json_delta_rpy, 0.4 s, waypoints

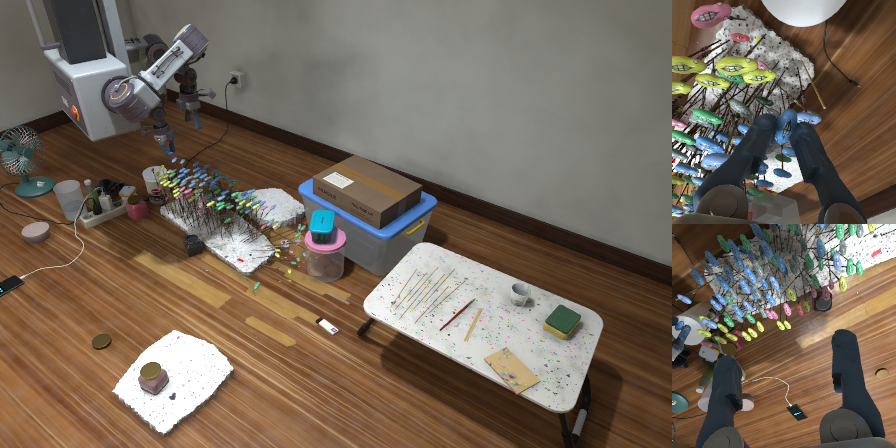R 312 -5 492, 0 0 -100, 0 -100 0, 72. L 293 244 270, 11 -10 -99, 87 49 5, 13. Base. Camera -386 -1649 1306, 52 61 -60, 77 -64 2

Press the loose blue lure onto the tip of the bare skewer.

{"right": {"position": {"x": -0.1, "y": 0.3, "z": 0.0}}, "left": {"position": {"x": 16.3, "y": 5.1, "z": -5.9}, "rotation": {"roll": 0.0, "pitch": 0.0, "yaw": -0.1}, "grip": 0.14}}
